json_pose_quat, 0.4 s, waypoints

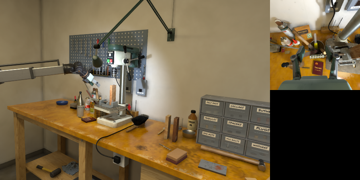R 974 -215 1193, 75 23 -62, 27 -96 -2, 66. Base. Camera 262 -1541 1372, 65 75 -14, 76 -65 5
{"arm": {"position": [0.974, -0.215, 1.193], "rotation": [0.070, -0.892, -0.118, -0.430], "gripper": 0.066}, "base": [0.000, 0.000, 0.000]}

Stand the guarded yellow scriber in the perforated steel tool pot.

{"arm": {"position": [0.954, -0.222, 1.213], "rotation": [0.071, -0.892, -0.118, -0.430]}}
